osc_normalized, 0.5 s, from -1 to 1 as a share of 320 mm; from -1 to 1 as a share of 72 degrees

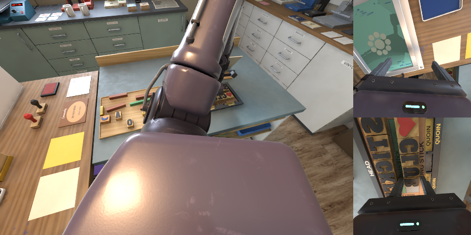R -71 -611 888, 0 0 -100, -36 93 0, 47. L 507 70 1037, 0 0 -100, 0 -100 0, 110. Base. Head -85 53. Camera 60 -76 1423, 5 -59 -80, -100 -9 0

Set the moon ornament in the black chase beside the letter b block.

[0.084, -0.017, 0.123, 0.002, -0.005, 0.053, 0.05, -0.001, 0.001, 0.000, 0.000, 0.000, 0.000, -1.00, 0.000, 0.000, 0.000, 0.000, 0.000]
